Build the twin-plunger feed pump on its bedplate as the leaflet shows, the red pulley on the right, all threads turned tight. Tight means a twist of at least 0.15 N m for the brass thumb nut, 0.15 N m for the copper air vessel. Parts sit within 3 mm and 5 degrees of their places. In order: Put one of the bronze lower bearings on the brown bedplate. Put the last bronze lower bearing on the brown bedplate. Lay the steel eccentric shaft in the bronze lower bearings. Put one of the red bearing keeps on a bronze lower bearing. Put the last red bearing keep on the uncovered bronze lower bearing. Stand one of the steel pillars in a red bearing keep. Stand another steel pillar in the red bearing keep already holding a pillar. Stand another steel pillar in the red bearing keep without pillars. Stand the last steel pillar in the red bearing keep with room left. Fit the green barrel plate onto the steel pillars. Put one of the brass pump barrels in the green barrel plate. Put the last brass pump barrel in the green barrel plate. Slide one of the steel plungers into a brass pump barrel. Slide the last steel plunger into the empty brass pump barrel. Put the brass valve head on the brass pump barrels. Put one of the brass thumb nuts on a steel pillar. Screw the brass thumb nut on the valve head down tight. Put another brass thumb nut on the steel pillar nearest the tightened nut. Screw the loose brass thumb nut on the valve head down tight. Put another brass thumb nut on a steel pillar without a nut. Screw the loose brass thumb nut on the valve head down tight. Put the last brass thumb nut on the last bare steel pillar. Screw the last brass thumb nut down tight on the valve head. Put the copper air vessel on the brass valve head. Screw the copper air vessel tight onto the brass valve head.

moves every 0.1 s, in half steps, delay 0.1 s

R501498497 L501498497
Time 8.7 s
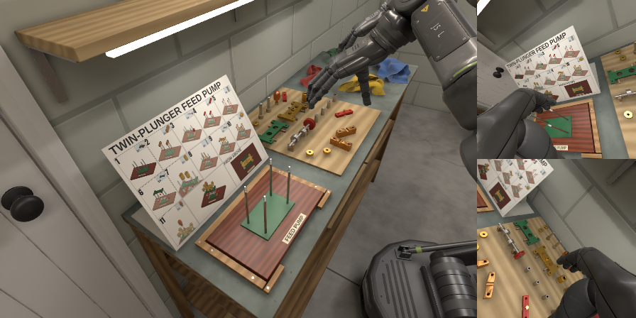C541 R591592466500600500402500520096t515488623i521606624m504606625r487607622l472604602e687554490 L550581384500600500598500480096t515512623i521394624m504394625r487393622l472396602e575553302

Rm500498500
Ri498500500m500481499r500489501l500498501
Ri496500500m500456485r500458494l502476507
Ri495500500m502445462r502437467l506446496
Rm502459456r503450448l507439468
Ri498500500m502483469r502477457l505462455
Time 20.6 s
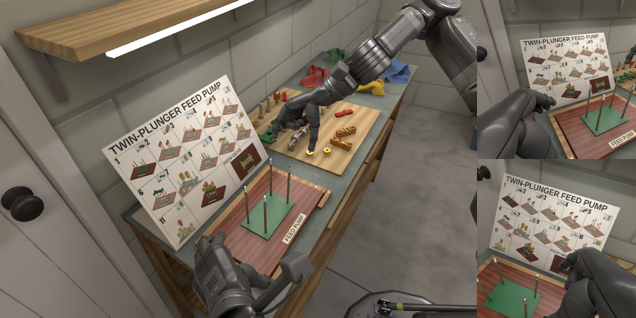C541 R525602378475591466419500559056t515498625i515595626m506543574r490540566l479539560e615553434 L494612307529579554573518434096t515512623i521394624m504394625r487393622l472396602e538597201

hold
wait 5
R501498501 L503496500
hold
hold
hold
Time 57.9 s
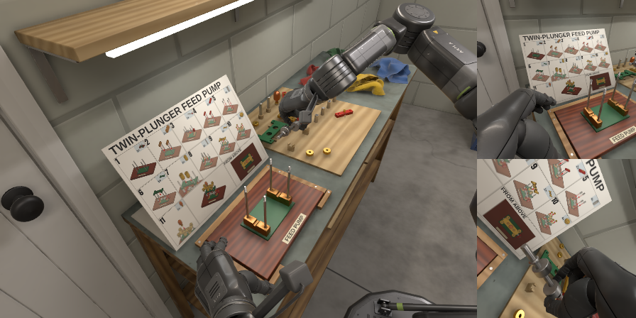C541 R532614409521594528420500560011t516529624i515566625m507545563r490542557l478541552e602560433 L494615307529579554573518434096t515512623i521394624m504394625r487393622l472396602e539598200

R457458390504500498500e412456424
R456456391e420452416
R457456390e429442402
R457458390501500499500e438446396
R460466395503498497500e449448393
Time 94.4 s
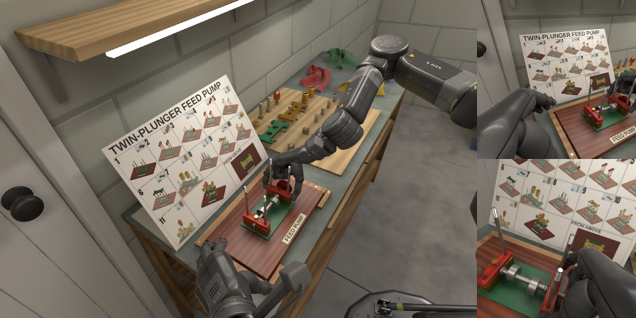C541 R517638371476590464419501558047t515505624i515591626m507545563r490543556l478542551e596580435 L494615307529579554573518434096t515512623i521394624m504394625r487393622l472396602e539598200

Rt500493500i500504500m500500506
Rm500500506r500498507l501498506
Rm500500506
R501494499m500499505r500499504l500500503
R501484499l500500502
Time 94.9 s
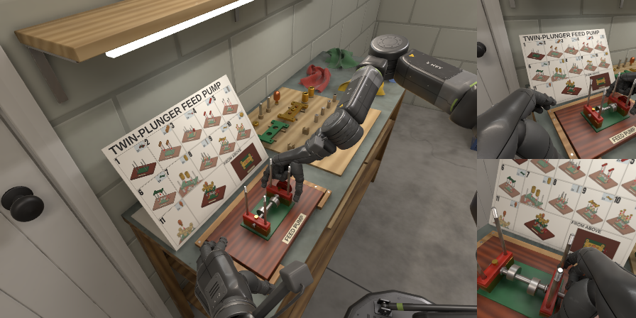C541 R517638371476590464419501558056t515498624i515595626m507544572r490540563l479539557e596580435 L494615307529579554573518434096t515512623i521394624m504394625r487393622l472396602e539598200

R501468499r500500502l500500502
R503450500m500500501
R503430500r500500502
R501410501e510454495
R500398500
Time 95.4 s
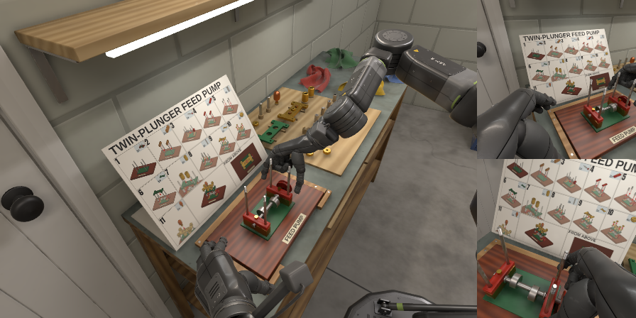C541 R517628370476590464419501558056t515498624i515595626m507543574r490540566l479539559e598576435 L494615307529579554573518434096t515512623i521394624m504394625r487393622l472396602e539598200

R500394500
R503406500
R503428500
R503456500
R501478499
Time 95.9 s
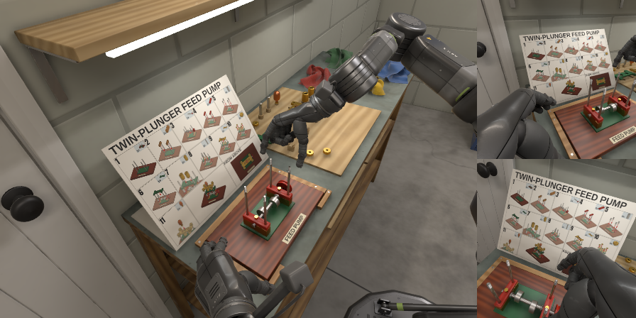C541 R517607371476590464419501558056t515498624i515595626m507543574r490540566l479539559e600567434 L494615307529579554573518434096t515512623i521394624m504394625r487393622l472396602e539598200

hold
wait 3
Rt500499500i501502500m499500504
Rt500496500i504505500m499502521
Rt500492500i506508499m498522542
Rt500491499i507508499m500555544
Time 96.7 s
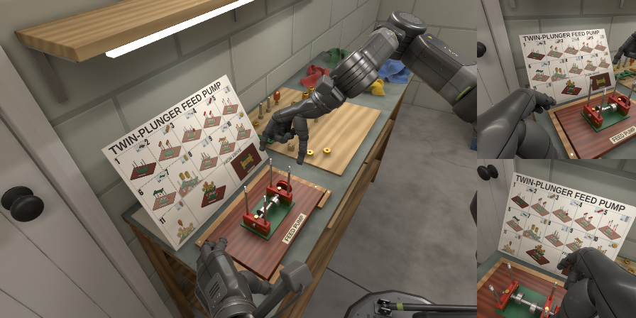C541 R517605370476590464419501558058t515497624i516598626m506543581r490540566l479539559e600566434 L494615307529579554573518434096t515512623i521394624m504394625r487393622l472396602e539598200

Rm501553528
Rm502536509
Rm501518500
hold
R504498504501502501500t500502501i501497501m500498499
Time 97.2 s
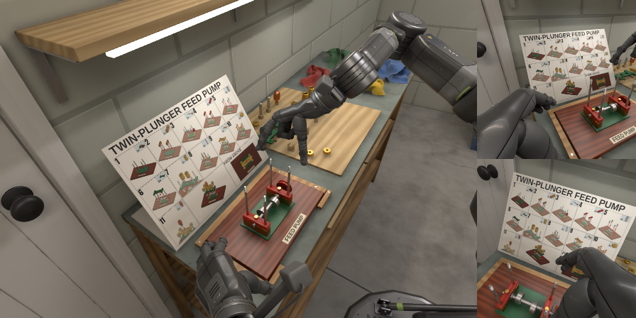C541 R517605370476590464419501558096t515488623i523604625m506602626r490540566l479539559e600566434 L494615307529579554573518434096t515512623i521394624m504394625r487393622l472396602e539598200

R515502528504506498500t500508501i501492500m500489499
R529508554508510497500t500511501i500489500m500489500e540502515
R542512582510514495500t500513501i500491499m500488500
R551516596511516494500i500490499m500488500
R555516605512518492500i500488500m500488500
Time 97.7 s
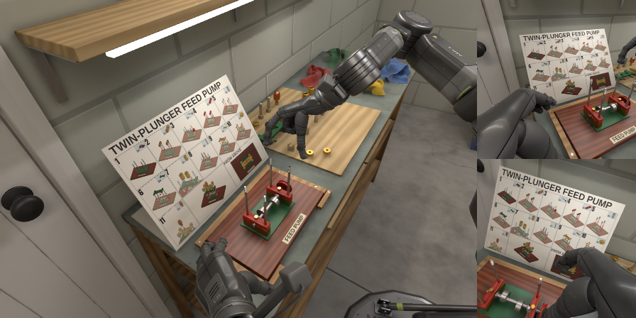C541 R522607382475592470423500564074t515501627i524591625m506591625r490540566l479539559e611568438 L494615307529579554573518434096t515512623i521394624m504394625r487393622l472396602e539599200

R557518607514518491500t500503498i500487500m500488500
R554518607514518491500t500508499i500487500m500488500e579528518
R554518607512518490500t500510500i500488500m500488500
R554516604512518490500t500512500i500489500m500489500
R554518604512518490500t500511500i500496500m500495500
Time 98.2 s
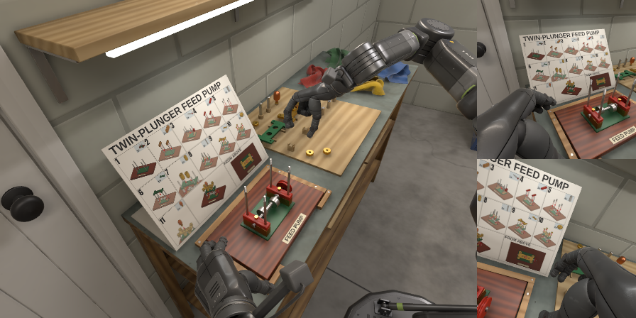C541 R534611405478596482432498573048t515510624i524573625m506573625r490540566l479539559e626574442 L494615307529579554573518434096t515512623i521394624m504394625r487393622l472396602e539598200

R554518607512518490500t500511500i500497500m500497500
R553518605512518490500i500501500
R554518607512518490500t500502499i500496499m500497499r500500499
R553516605512518490500t500501500i500499500m500499500r499500500
R554516607512520490500t500501500i500501500
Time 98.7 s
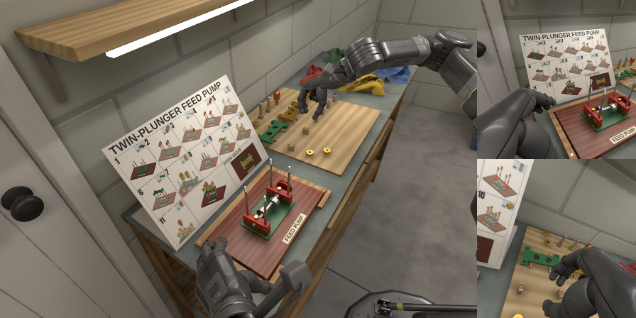C541 R547616431485599494443496582028t515524624i524567625m506566625r490540566l479539559e642583442 L494615307529579554573518434096t515512623i521394624m504394625r487393622l472396602e539598200

R554518604511520488500t500508499i500499500m500498499r500500499l500500499
R551526601511520488500t500502500i500500501m500501500r501500500l501500500
R546534594509518487500t500502500i500499500m500499500
R537546572508514491500t500506498i499497499m500497499r500501498l500500499
R526552548505508494500t499500500i500500499m500501500r499500500l500500501
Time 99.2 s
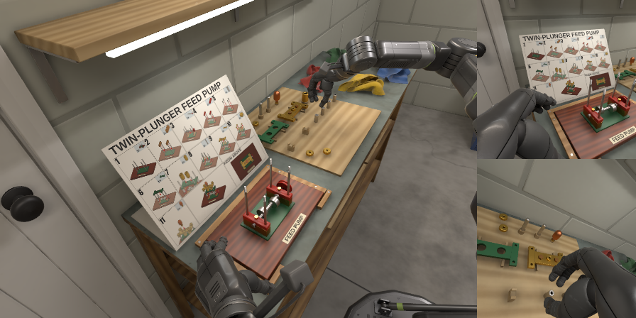C541 R559623457495600504456494590024t515527624i524566626m506566625r491540566l479539559e651588441 L494615307529579554573518434096t515512623i521394624m504394625r487393622l472396602e539598200

R517554526i500501501e515514495
R508550512t500497501e510510495
R503532503e506508497
Re503500497
hold
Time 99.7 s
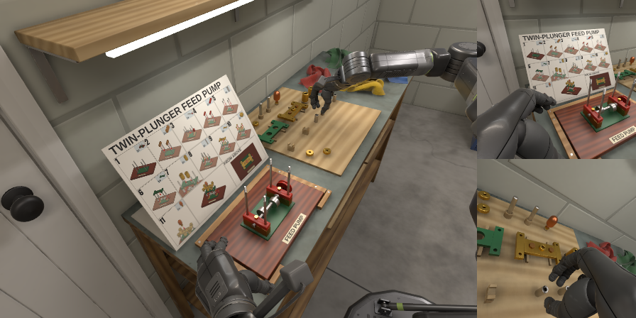C541 R563635464497600506459493591024t515528624i524566626m506566625r490540566l479539560e654590440 L494615307529579554573518434096t515512623i521394624m504394625r487393622l472396602e539599200

hold
hold
hold
hold
R498496496
hold
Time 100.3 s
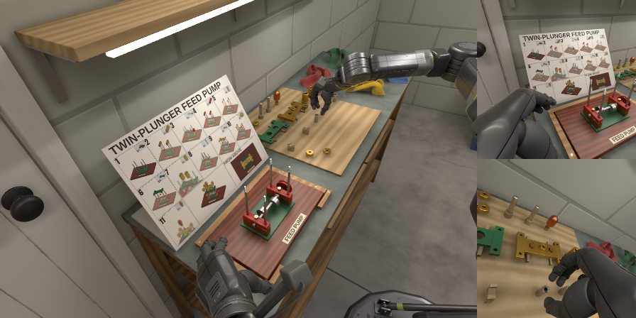C541 R563635464497600506459493591024t515528624i524566626m506566625r490540566l479539560e654590440 L494615307529579554573518434096t515512623i521394624m504394625r487393622l472396602e539599200

hold
R501498499
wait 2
R497510506
R495522512
R496530510
R499528504
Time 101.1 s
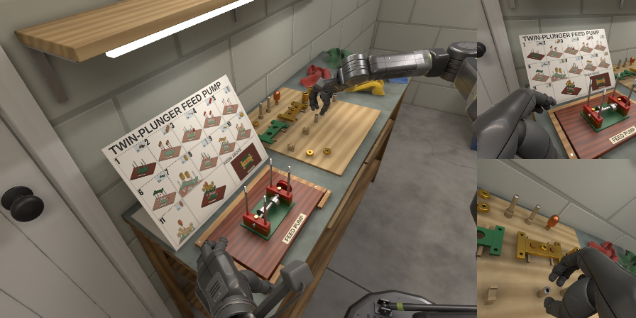C541 R562638465497600506459493591024t515528624i524566626m506566625r490540566l479539560e653589440 L494615307529579554573518434096t515512623i521394624m504394625r487393622l472396602e539599200

R500526500
R501524499
R501516499
hold
hold
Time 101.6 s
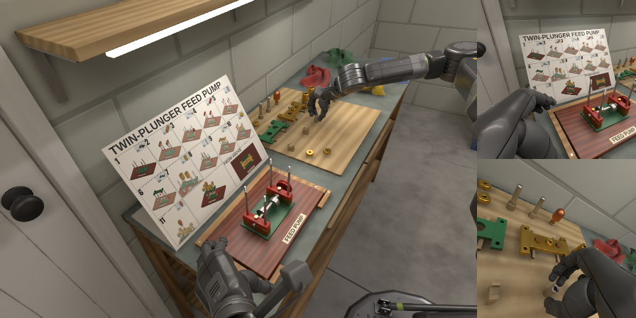C541 R562644466497600506459493591024t515528624i524566626m506566625r490540566l479539560e653590440 L494615307529579554573518434096t515512623i521394624m504394625r487393622l472396602e539599200

hold
Rt500504500i500493499m500496500
hold
Rt500504500i500494499m500496500
Rt500503500i500496500m500496500
Rt500503500i500496500m500496500
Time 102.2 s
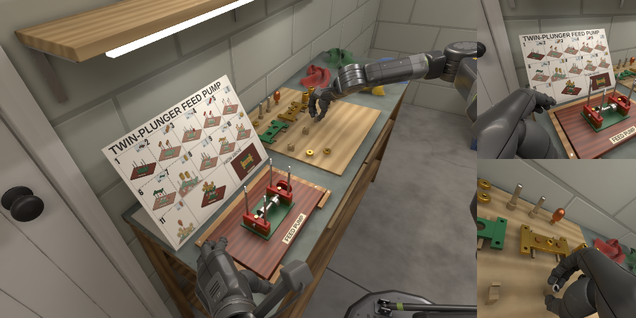C541 R562644466497600506459493591013t515532624i524559625m506562625r490540566l479539560e653590440 L494615307529579554573518434096t515512623i521394624m504394625r487393622l472396602e539599200

Rt500503500i500496500m500496500
Rt500503500i500496500m500496500
Rt500503500i500496500m500496500
Rt499500500i499500500m501500500
Rt500504499i499499499m500499499l500500499
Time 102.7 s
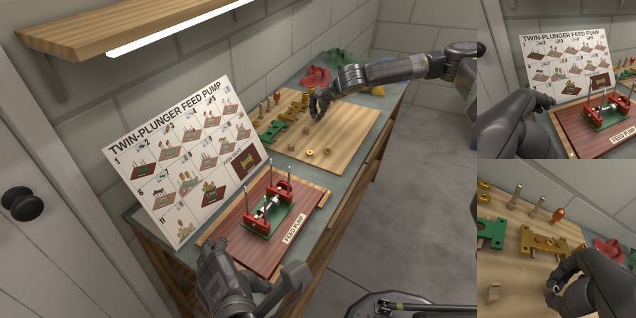C541 R562644466497600506459493591007t515534624i524555626m506557625r490540566l479539560e653590440 L494615307529579554573518434096t515512623i521394624m504394625r487393622l472396602e539599200

Rt501509497i499497498m500497498r500500497l500500497
Rt501511496i499495498m499495497l501500497
R501492499r500500497
R501482499i499495498m500495498r500500497l501501498
R501472499i499494498l501500498
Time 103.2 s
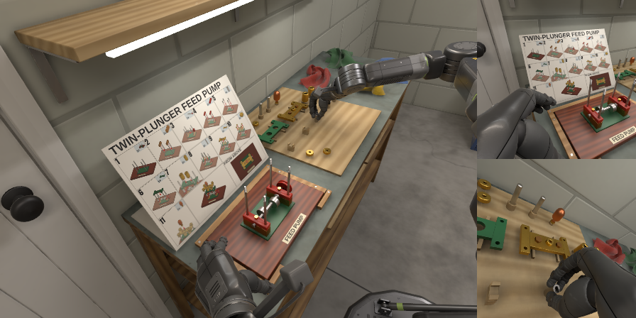C541 R562643466497600506459493591005t515536623i523555625m506557624r490540563l479539557e653590440 L494615307529579554573518434096t515512623i521394624m504394625r487393622l472396602e539599200

R500464497r500500497l500500498
R495450493r500501497l500500498
R489430485
R473426464r500501497l500501498
R452436437
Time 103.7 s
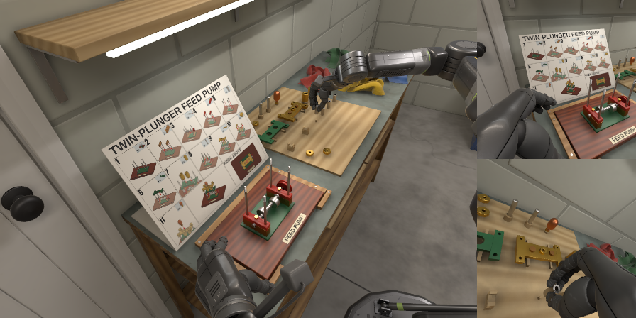C541 R560630463497600506460493591005t515536623i524555625m507557625r490541558l478540553e651588441 L494615307529579554573518434096t515512623i521394624m504394625r487393622l472396602e539599200

R434454415e420464516
R425464404i499495498r500501499l500501498e408452511 Le501496499
R424470403500498500500e401448504
R427472403e397450497
R425470401r500502499e396452492
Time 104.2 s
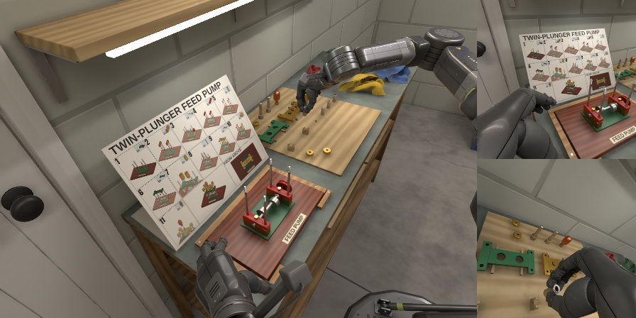C541 R543622442497600507459493591005t515536623i524554625m507557625r490542556l478542551e630578443 L494615307529579554573518434096t515512623i521394624m504394625r487393622l472396602e539598200

R428470401e393454483
R431470401500498500500e391458473
R433470398e397458467
R435470397
R439468395499498501500
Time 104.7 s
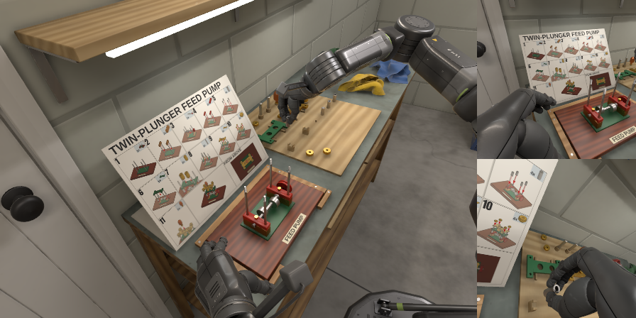C541 R526615418497600507458493590005t515536623i524554625m507557625r490543556l478542551e604567436 L494615307529579554573518434096t515512623i521394624m504394625r487393622l472396602e539598200

R440470393
R445470392e404468436
R447472392500498500500e409468430
R450470389e418464424
R453472389500498500500e423458413
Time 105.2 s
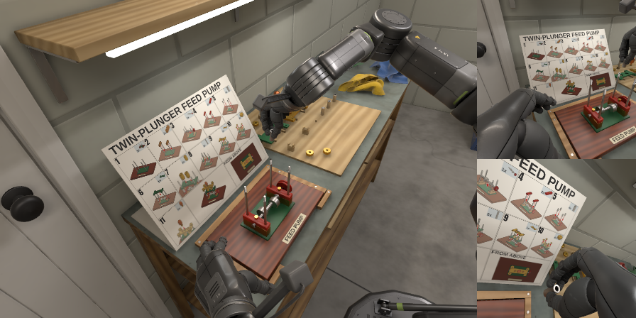C541 R512609392497600507457493590005t515536623i524554625m507557625r490543556l478542551e582560421 L494615307529579554573518434096t515512623i521394624m504394625r487393622l472396602e539598200

R454468387e434454409
R457470387500498500500e439454401
R457470387e445460395
R457472390499498501500e450472397
R459474391499498501500e452486396
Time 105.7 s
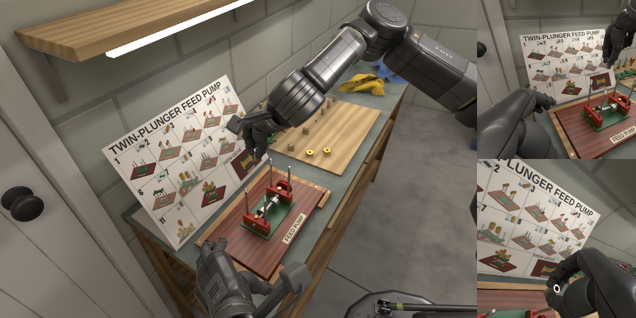C541 R502603368497600507456493589005t515536623i524554625m507557625r490543556l478542551e570551402 L494615307529579554573518434096t515512623i521394624m504394625r487393622l472396602e539598200

R467488409
R479512437
R490522469
R498514490
hold
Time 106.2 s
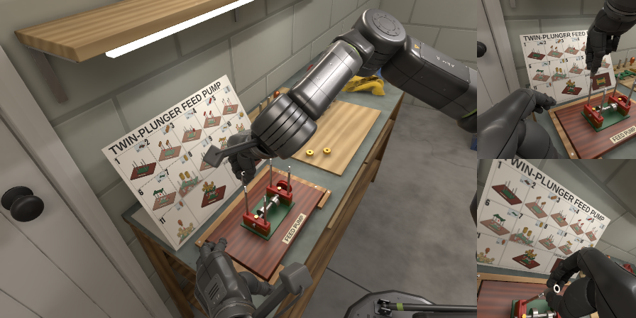C541 R495603351497600506455493589005t515536623i524554625m507557625r490543556l478542551e561551384 L494615307529579554573518434096t515512623i521394624m504394625r487393622l472396602e539598200

hold
hold
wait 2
R503498503
R503498506
hold
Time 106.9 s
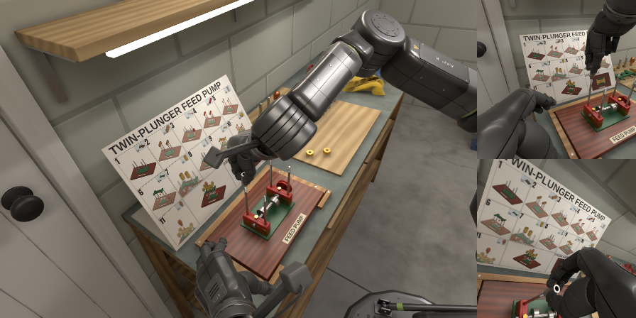C541 R495604351497600506455493589005t515536623i524554625m507557625r490543556l478542551e561551385 L494615307529579554573518434096t515512623i521394624m504394625r487393622l472396602e539598200

R504498504
hold
hold
R500504503501500499500
R500510503501500496500
R500516503
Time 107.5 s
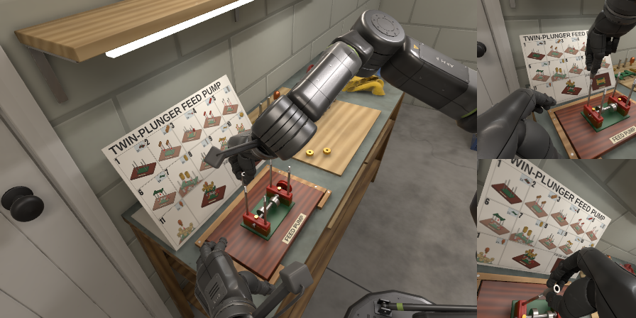C541 R495605352498600507455493589005t515536623i524554625m507557625r490543556l478542551e561552385 L494615307529579554573518434096t515512623i521394624m504394625r487393622l472396602e539598200

R501514501
R501516501
R504516501
R504518501
R503516503t502509498i499496499m499495498
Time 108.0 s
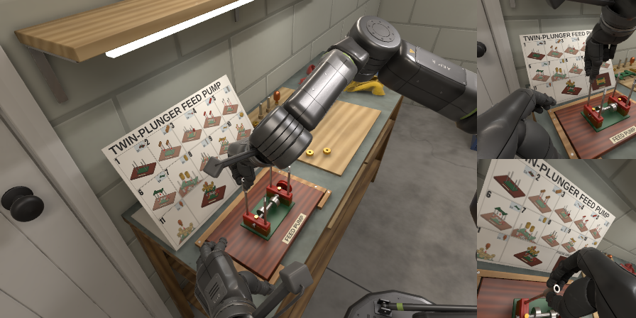C541 R495609352499600507455493589005t515536623i524554625m507557625r490543556l478542551e560554385 L494615307529579554573518434096t515512623i521394624m504394625r487393622l472396602e539598200

hold
R501502501
hold
hold
R504516501
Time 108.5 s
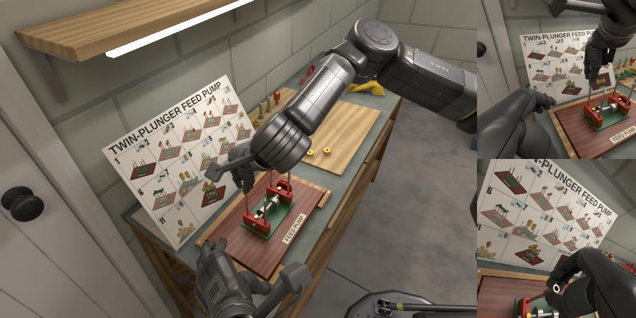C541 R495611352499600507455493589004t517536624i524555625m506556625r490543556l478542551e559555385 L494615307529579554573518434096t515512623i521394624m504394625r487393622l472396602e539598200

R504534501e493512496
R503550503t500509497i499494498
R501552501
R501552501
R503550500
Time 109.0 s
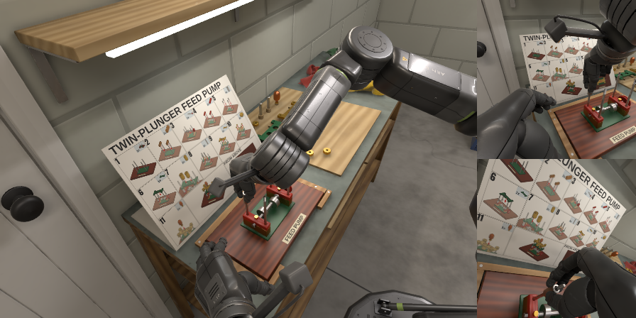C541 R495620352499600507455493589004t516536624i524555625m506556625r490543556l478542551e558558385 L494615307529579554573518434096t515512623i521394624m504394625r487393622l472396602e539598200

R504546501
R504538501
R501528501
R501518501
R501508501
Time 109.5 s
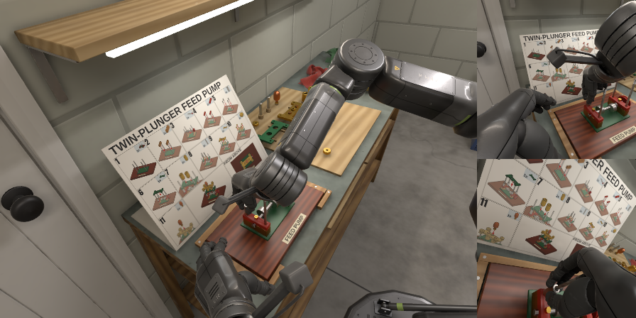C541 R495630352499600507455493589004t516536624i524555625m506556625r490543556l478542551e556564386 L494615307529579554573518434096t515512623i521394624m504394625r487393622l472396602e539598200

Rt499509497
hold
hold
Rt500504499i499498499m500498499
Rt501500500i500501500m500499500
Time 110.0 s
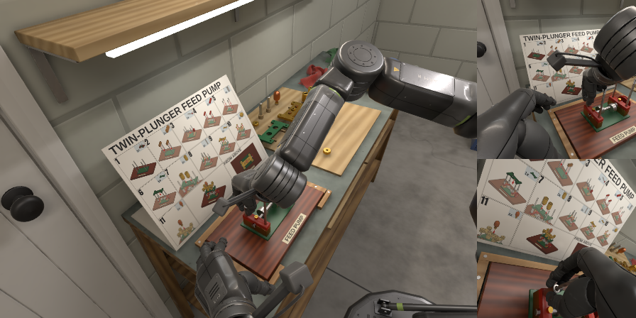C541 R495631352499600507455493589004t516536624i524554625m506557625r490543556l478542551e556565386 L494615307529579554573518434096t515512623i521394624m504394625r487393622l472396602e539598200

Rt500499500m500501500
Rt500499500i500502500m500502500
Rt500498500i500502500m500503500
Rt500497500i500503500m500503500
Rt500493500i500510500m500507500r500498504l500499503
Rt500495500i500509500
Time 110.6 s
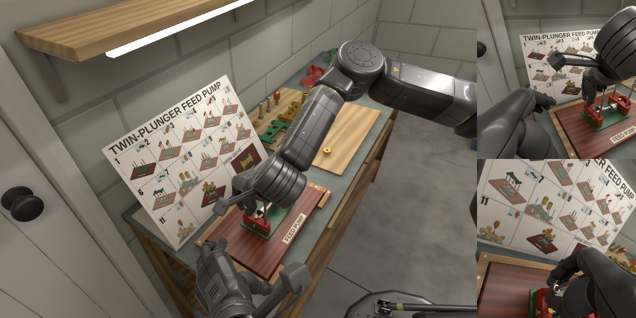C541 R495631352499600507455493589012t516532624i524558625m506560625r490543556l478542551e556565386 L494615307529579554573518434096t515512623i521394624m504394625r487393622l472396602e539598200

Rt499496500r500498507l501498506
Rl501499503
R504492501m501501500
R504480501i499500500r500500502l500500502
R501458501r500500502e507474495
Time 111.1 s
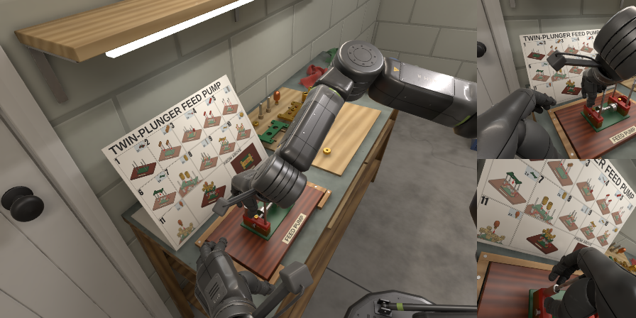C541 R495630352499600507455493589024t515527624i524566625m506566625r490541563l479540556e556564386 L494615307529579554573518434096t515512623i521394624m504394625r487393622l472396602e539598200

R501432501r500500502
R501406501l500500502
R506388503
R517398526
R539430561e542456552
